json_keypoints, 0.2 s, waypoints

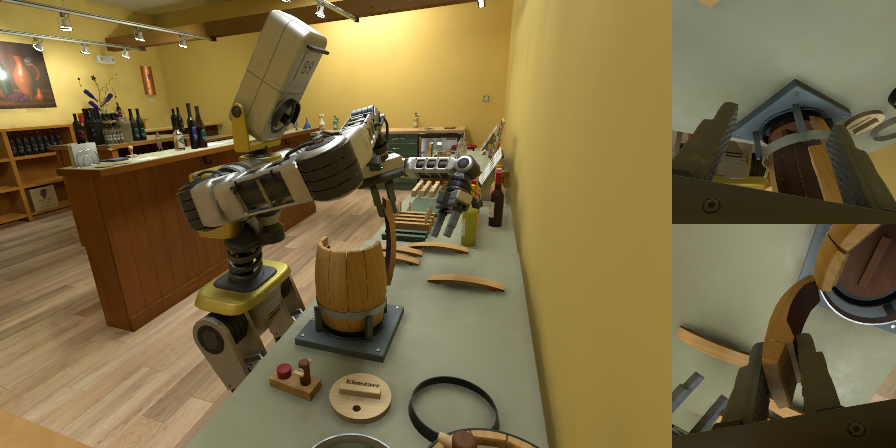R 344 45 306, 19 11 -98, -84 -49 -22, 21. L 448 264 181, -26 -52 -81, 54 -78 33, 68. Base. Camera 557 -791 554, -36 88 -31, 93 37 -5
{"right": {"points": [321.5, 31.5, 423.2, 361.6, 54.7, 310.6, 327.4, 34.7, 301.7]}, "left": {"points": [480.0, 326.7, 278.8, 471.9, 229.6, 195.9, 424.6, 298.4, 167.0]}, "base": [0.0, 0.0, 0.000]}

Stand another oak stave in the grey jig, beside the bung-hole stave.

{"right": {"points": [317.1, 30.1, 423.2, 348.9, 48.3, 308.4, 331.4, 38.2, 303.8]}, "left": {"points": [515.7, 306.6, 218.1, 514.9, 262.2, 98.4, 515.7, 349.0, 97.7]}, "base": [0.4, 0.0, 0.000]}
